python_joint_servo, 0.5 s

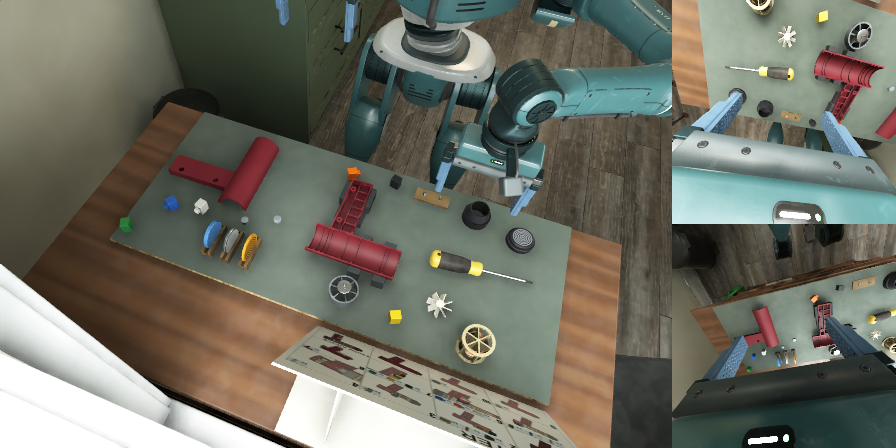R joints 121 51 -88 127 -59 98 -102, 307 -173 339, 0 0 -100, 0 100 0, 110. L joints 95 39 -85 94 -85 98 -124, 486 174 250, 0 0 -100, 0 -100 0, 110. Torso joints 421. Base. Camera 973 99 839, -51 -16 -85, -36 93 3
right.servo_j([2.106, 0.896, -1.544, 2.216, -1.033, 1.716, -1.777])
right.gripper.move(0.110)
left.servo_j([1.666, 0.678, -1.478, 1.639, -1.485, 1.717, -2.169])
left.gripper.move(0.110)
torso.move(0.421)
base.move(0.000, 0.000, 0.000)

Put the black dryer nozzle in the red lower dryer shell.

right.servo_j([2.099, 0.898, -1.542, 2.220, -1.037, 1.714, -1.775])
left.servo_j([1.661, 0.679, -1.477, 1.642, -1.489, 1.716, -2.168])
torso.move(0.370)
